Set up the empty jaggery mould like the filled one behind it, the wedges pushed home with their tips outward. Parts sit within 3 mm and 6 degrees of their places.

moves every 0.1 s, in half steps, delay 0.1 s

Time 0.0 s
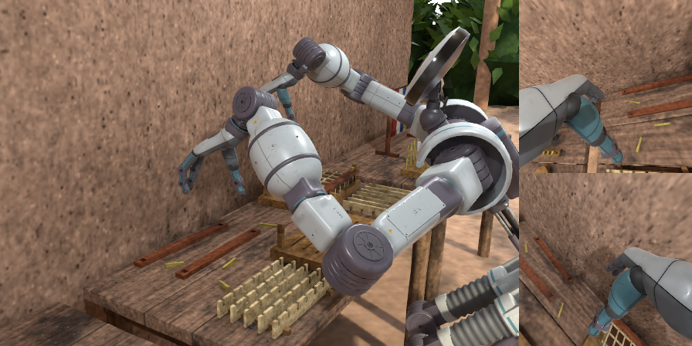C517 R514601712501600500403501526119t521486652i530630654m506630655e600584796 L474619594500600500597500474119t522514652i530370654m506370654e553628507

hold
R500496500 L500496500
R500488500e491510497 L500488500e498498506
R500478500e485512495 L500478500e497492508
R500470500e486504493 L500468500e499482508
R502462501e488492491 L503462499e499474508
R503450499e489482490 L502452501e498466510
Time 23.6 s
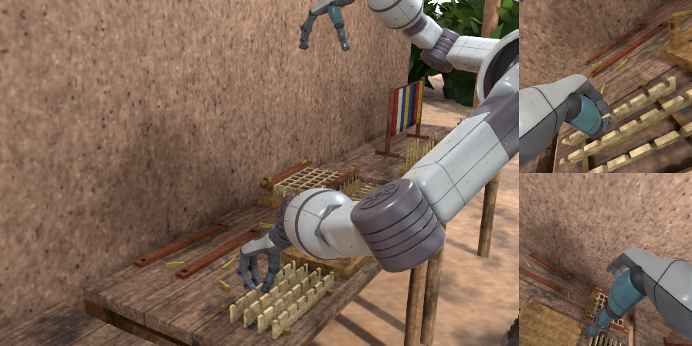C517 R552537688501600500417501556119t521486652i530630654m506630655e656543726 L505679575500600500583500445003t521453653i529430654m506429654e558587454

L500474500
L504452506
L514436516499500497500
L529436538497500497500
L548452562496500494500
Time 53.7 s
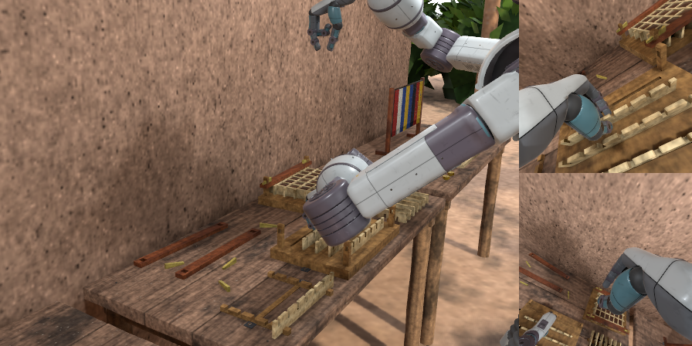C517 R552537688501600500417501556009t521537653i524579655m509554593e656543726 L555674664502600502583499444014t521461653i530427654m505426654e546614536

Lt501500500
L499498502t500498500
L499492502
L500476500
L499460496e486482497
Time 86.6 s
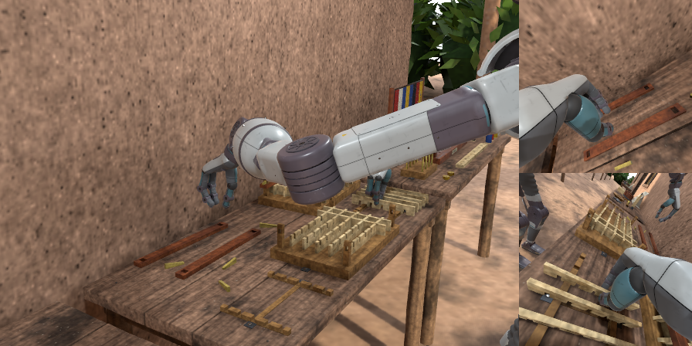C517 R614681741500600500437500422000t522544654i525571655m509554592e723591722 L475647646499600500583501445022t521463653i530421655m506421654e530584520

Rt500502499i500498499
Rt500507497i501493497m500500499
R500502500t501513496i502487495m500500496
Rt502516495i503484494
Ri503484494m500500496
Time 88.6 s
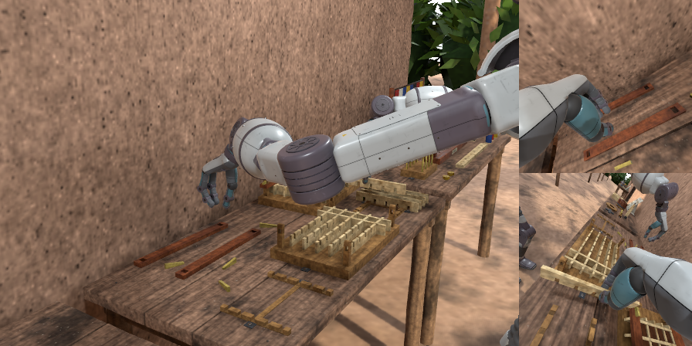C517 R595651712500600499435499424000t521546653i525568655m509555579e720584725 L475647646499600500583501445022t521463653i530421655m506421654e530584520

R430506394495504502500
R433518397
R437528405e441538487
R443534416499502502500e442534485
R452534427
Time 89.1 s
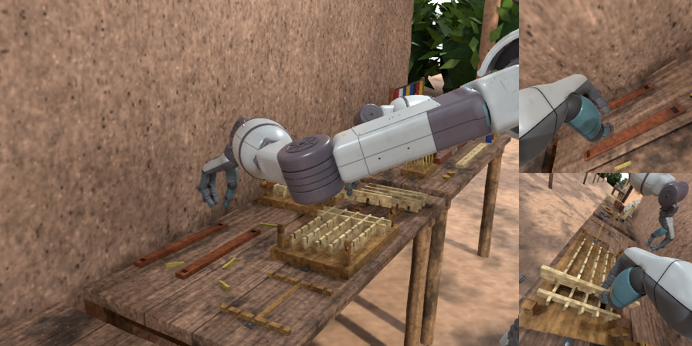C517 R578655687500600497433497425000t521546653i525568655m509555579e705593723 L475647646499600500583501445022t521463653i530421655m506421654e530584520

R462530441
R470526453
R478522467
R488518481
R496516492
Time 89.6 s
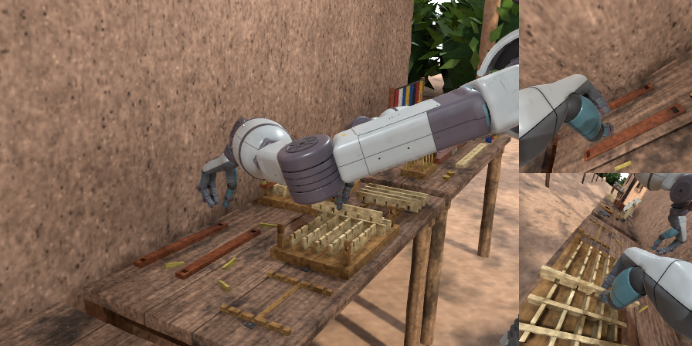C517 R569661674499600497433497426000t521546653i525569655m509555579e694600719 L475647646499600500583501445022t521463653i530421655m506421654e530584520

hold
hold
hold
hold
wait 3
R500506500
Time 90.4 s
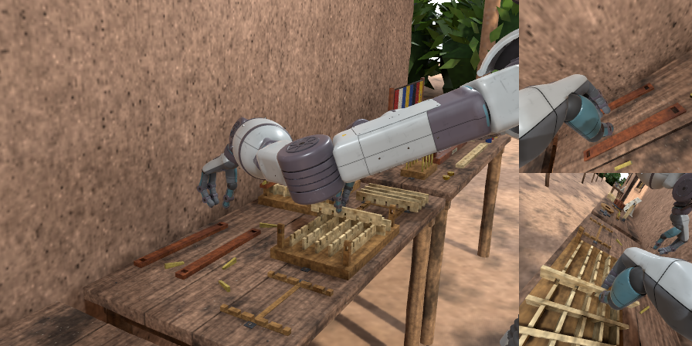C517 R569663673499600497433497426000t521546653i525569655m509555579e694601719 L475647646499600500583501445022t521463653i530421655m506421654e530584520

R500514500500502500500
R500520500
R500520500500502500500t503515495m500501500
R500522500
R500524500
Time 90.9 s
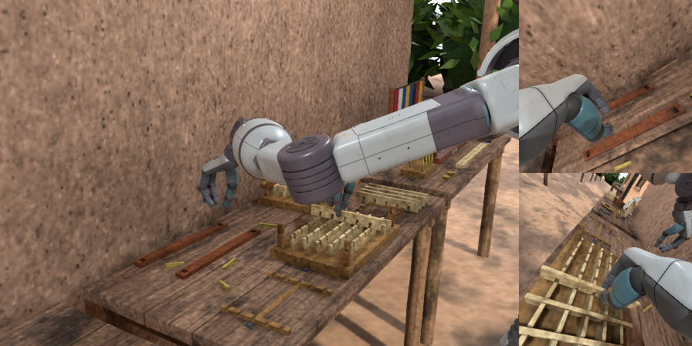C517 R569667674499600497432497427000t521546653i525568655m509556579e694603718 L475647646499600500583501445022t521463653i530421655m506421654e530584520

R500526500
R500524500
R500522500
R500520500
R500518500
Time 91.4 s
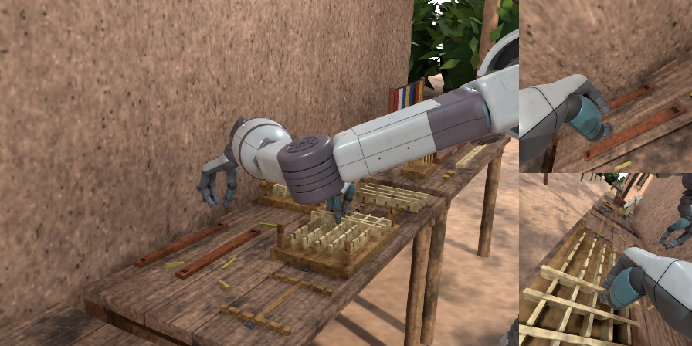C517 R569673673499600497432497427000t522546653i525568655m509556579e694605716 L475647646499600500583501445022t521463653i530421655m506421654e530584520

R500514500
R500508500
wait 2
Rt503512496i502488496
Rt501504499i501496499
Rt500499500i500501500
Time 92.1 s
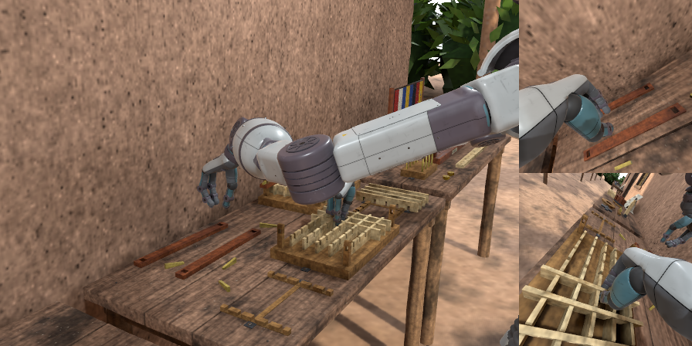C517 R569675673499600497432497427000t522546653i525569655m509556579e694606716 L475647646499600500583501445022t521463653i530421655m506421654e530584520

hold
R500502500t500499500
Ri500501500
Rt500497500i499503500
Rt500493499i498508499m500499504
Rt500492500i498508500m500500507
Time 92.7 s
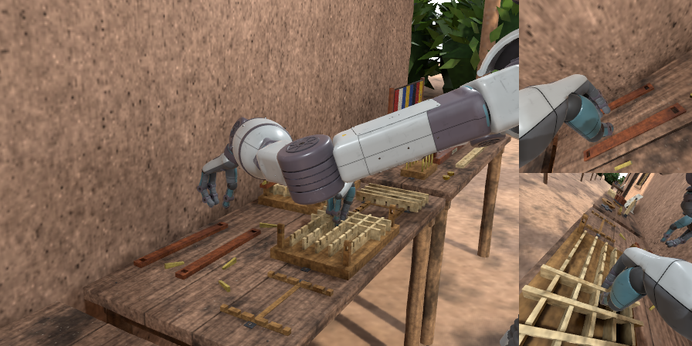C517 R569675673499600497432497427001t521542653i525572655m509556579e694606716 L475647646499600500583501445022t521463653i530421655m506421654e530584520

Rt500496500i499506500m500499504
Rm500498506
Rm500499506
Rm499500506
R500498500
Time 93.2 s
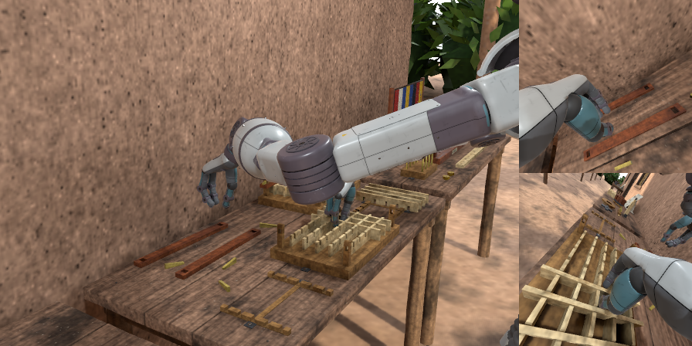C517 R569675673499600497432497427009t521537653i523579655m509554589e694606716 L475647646499600500583501445022t521463653i530421655m506421654e530584520

R500494500m500500503
R500478500
R501462503e502478513
R509454512
R516460525
